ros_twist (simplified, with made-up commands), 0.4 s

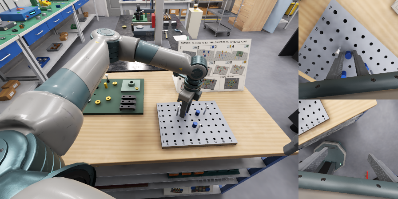R 453 -261 224, 0 0 -100, 0 -100 0, 128. L 589 116 41, 0 0 -100, 99 -14 0, 30. Base. Head 31 45. Camera 126 41 573, 60 36 -71, 51 -86 0

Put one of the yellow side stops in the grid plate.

right_twist: {linear: {x: 0.000, y: 0.000, z: 0.000}, angular: {x: 0.00, y: 0.00, z: 0.00}}
right_gripper: {position: 0.128}
left_twist: {linear: {x: 0.000, y: 0.003, z: 0.044}, angular: {x: 0.00, y: 0.00, z: 0.00}}
left_gripper: {position: 0.030}
cmd_vel: {linear: {x: 0.000, y: 0.000}, angular: {z: 0.000}}
head: {pan: 0.00, tilt: 0.00}
